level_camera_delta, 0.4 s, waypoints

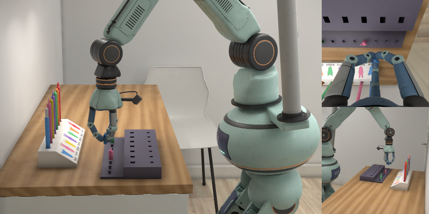R -152 468 1409, -1 100 0, -44 -1 -90, 5, tips 0 -10 146, 8 4 145, -11 6 146. Base. Camera 558, 0 26 97, 100 -2 0

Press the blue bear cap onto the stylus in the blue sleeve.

R427433503500500500495t500510495i487494493m514492491
